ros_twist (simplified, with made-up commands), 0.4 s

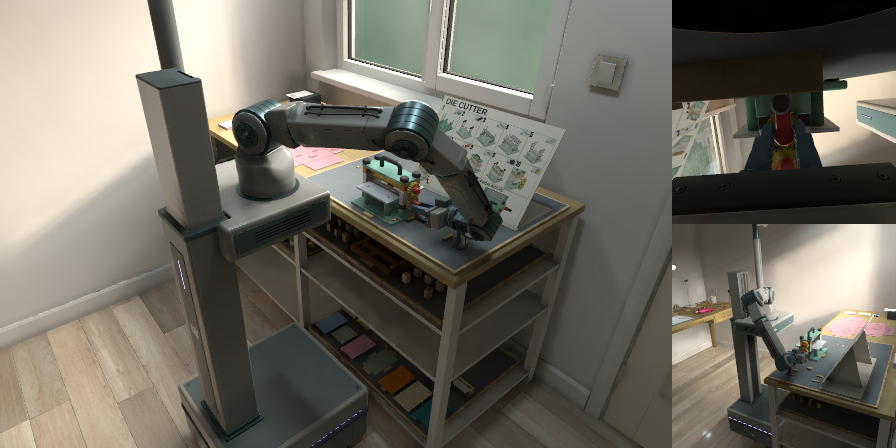R 427 -200 66, 1 98 -21, -100 1 -1, 21. Base. Camera -491 -984 738, 53 67 -52, 78 -63 -2

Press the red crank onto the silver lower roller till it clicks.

twist: {linear: {x: 0.000, y: 0.004, z: 0.000}, angular: {x: 0.00, y: 0.00, z: 0.00}}
gripper: {position: 0.036}
cmd_vel: {linear: {x: 0.000, y: 0.000}, angular: {z: -0.003}}
